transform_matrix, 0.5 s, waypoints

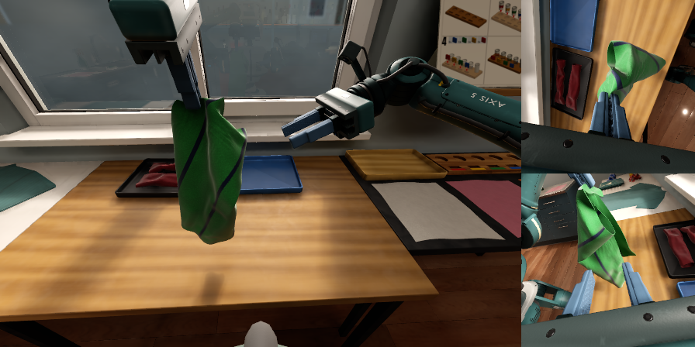R 448 -59 309, -17 90 -39, 98 18 -1, 40. L 409 99 383, 34 1 -94, -94 0 -34, 2. Base. Head 0 35. Camera 117 0 457, 81 0 -58, 0 -100 0
right matrix: -0.061 0.983 -0.175 0.448 0.388 0.185 0.903 -0.059 0.919 -0.013 -0.393 0.309; gripper: 0.040
left matrix: 0.005 -0.942 0.336 0.409 -1.000 -0.003 0.007 0.099 -0.005 -0.336 -0.942 0.383; gripper: 0.002
base: 0.000 0.000 0.000
head: 0.001 0.619

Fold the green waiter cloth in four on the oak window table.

right matrix: -0.085 0.964 -0.252 0.465 0.338 0.266 0.903 -0.039 0.937 -0.008 -0.348 0.330
left matrix: 0.005 -0.941 0.337 0.409 -1.000 -0.003 0.006 0.099 -0.004 -0.337 -0.941 0.384; gripper: 0.001
